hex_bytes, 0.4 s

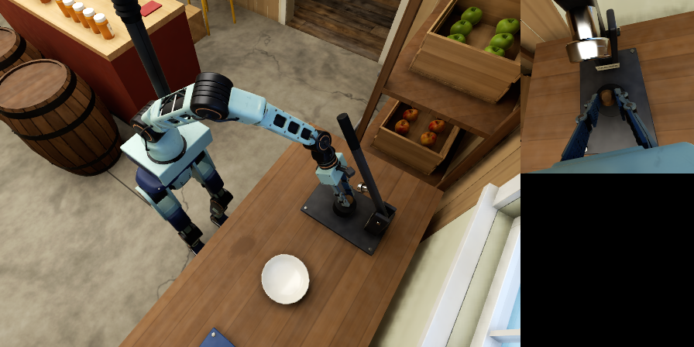R 279 948 456, 47 84 -27, -50 0 -87, 34. Camera 1047, -3 86 51, 100 3 0

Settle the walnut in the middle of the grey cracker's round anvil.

80180A855800800800C99
